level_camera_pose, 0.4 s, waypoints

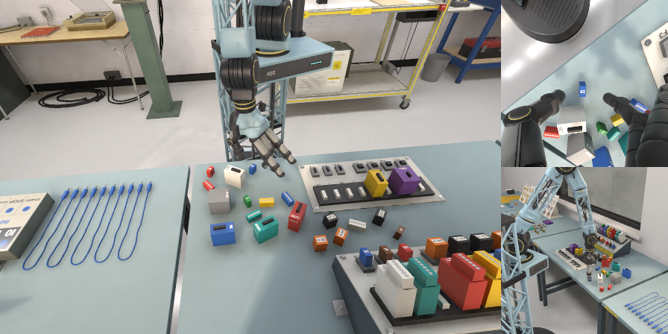R -10 523 606, 8 100 -5, 83 -10 -54, 68, tips 0 -47 176, 30 125 157, 0 45 178, -30 118 163. Camera 585, -2 68 73, 100 3 0
R498631401508600495583490446068t500500500i500500500m500500500r500500500

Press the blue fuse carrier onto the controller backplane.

R497631401508600495583490445053t500509500m500491500r500507494
